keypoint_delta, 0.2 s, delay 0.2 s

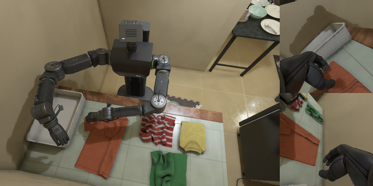R -385 847 166, -17 97 -18, 73 0 -69, 20, tips 13 23 105, 18 56 105, 3 55 105, -11 56 102, -23 58 91. L -284 993 324, -15 99 2, 98 16 -9, 32, tips 13 -17 105, 17 -61 105, 4 -62 105, -11 -62 102, -23 -64 92. Base. Camera 1909, 2 89 46, 100 -2 0

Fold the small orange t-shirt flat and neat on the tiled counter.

R500500500496500503503500497t500500500r500499500l500500500 L474502507521499504511505487t500500500m500499500r500500500l500500500 B500500500
